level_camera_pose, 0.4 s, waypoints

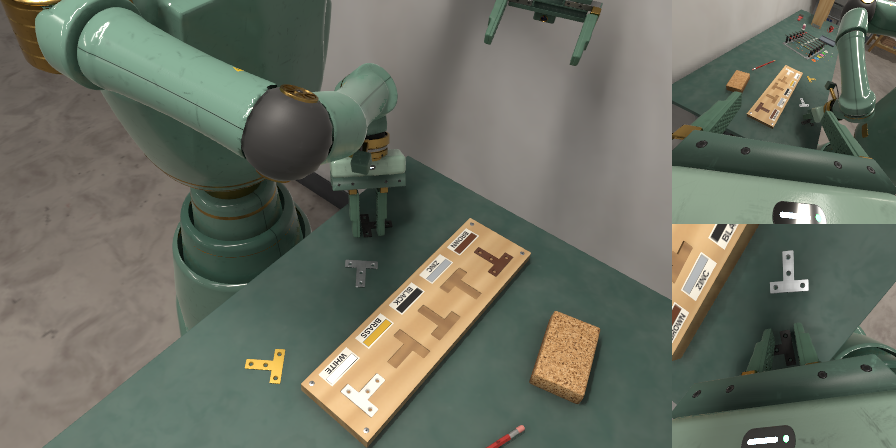R 53 660 600, 4 90 -42, -100 0 -10, 28. L 276 404 715, -40 40 -83, -91 -3 42, 110. Camera 676, 0 74 68, 100 0 0
R513665400504590458400500490028 L569601429460540417409497542110

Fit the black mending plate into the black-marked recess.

R513665400504590458400500490008
